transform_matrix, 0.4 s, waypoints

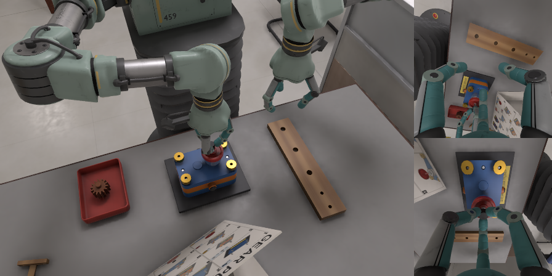R 451 -47 156, 0 0 -100, -86 50 0, 12, tips 0 -13 146, 12 7 146, -13 8 146. L 420 155 207, 0 0 -100, 66 75 0, 66, tips 0 41 146, 36 -21 146, -36 -20 146. Base. Camera 864 -162 763, -57 15 -80, 31 95 -5
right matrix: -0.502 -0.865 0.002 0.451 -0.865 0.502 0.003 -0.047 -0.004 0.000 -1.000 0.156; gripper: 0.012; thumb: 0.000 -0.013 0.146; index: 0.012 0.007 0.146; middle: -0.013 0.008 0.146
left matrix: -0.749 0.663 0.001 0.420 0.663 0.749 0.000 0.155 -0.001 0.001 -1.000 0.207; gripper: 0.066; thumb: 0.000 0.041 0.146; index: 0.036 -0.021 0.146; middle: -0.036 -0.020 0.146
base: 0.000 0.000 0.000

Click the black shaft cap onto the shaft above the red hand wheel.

right matrix: -0.502 -0.865 0.001 0.451 -0.865 0.502 0.003 -0.045 -0.004 0.001 -1.000 0.152; gripper: 0.016; thumb: 0.000 0.009 0.132; index: -0.018 -0.008 0.123; middle: 0.017 -0.009 0.122
left index: 0.036 -0.020 0.146
